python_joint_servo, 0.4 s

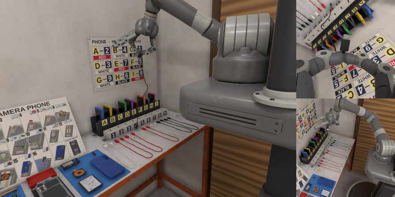R joints 70 93 123 117 128 -128 -139, 595 -125 1237, 45 0 -89, 62 72 31, 0, tips 0 -14 158, 30 127 155, 0 4 158, -30 127 155. Torso joints 888. Base. Camera -108 535 1267, 68 -68 -27, -72 -70 -4
arm.servo_j([1.218, 1.628, 2.153, 2.037, 2.235, -2.230, -2.426])
arm.gripper.move(0.000)
arm.move_thumb(0.000, -0.014, 0.158)
arm.move_index(0.030, 0.127, 0.155)
arm.move_middle(0.000, 0.004, 0.158)
arm.move_ring(-0.030, 0.127, 0.155)
torso.move(0.888)
base.move(0.000, 0.000, 0.000)

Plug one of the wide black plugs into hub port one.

arm.servo_j([1.246, 1.664, 2.145, 2.087, 2.176, -2.190, -2.309])
arm.move_thumb(0.000, -0.003, 0.150)
arm.move_index(0.030, 0.128, 0.154)
arm.move_middle(0.000, -0.013, 0.147)
arm.move_ring(-0.030, 0.128, 0.154)
torso.move(0.892)
